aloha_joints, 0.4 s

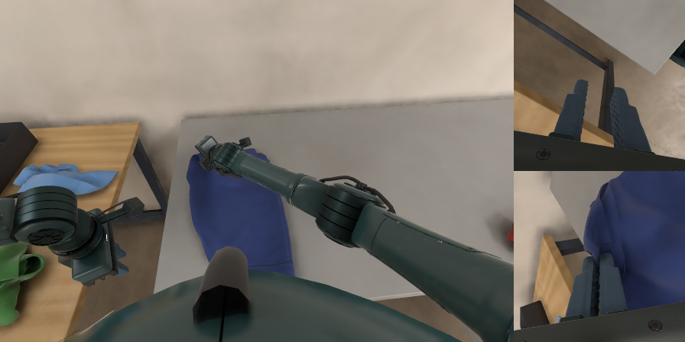R joints 52 -7 -65 38 -162 27 -76, 663 94 261, 70 38 -60, -35 -54 -76, 4. L joints 79 67 -107 133 62 -71 1, 319 244 316, 9 -1 -100, -94 -34 -8, 24. Torso joints 501. Base. Head -6 49. Camera 107 -8 801, 66 -6 -75, -10 -100 0
[1.372, 1.167, -1.871, 2.313, 1.090, -1.239, 0.022, 0.22, 0.904, -0.131, -1.136, 0.670, -2.822, 0.467, -1.325, 0.04, 0.501, 0.000, 0.000, 0.000, -0.099, 0.849]

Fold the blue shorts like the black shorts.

[1.372, 1.167, -1.871, 2.313, 1.090, -1.239, 0.022, 0.22, 0.878, -0.140, -1.067, 0.670, -2.860, 0.473, -1.081, 0.05, 0.501, 0.000, 0.000, 0.000, -0.098, 0.848]
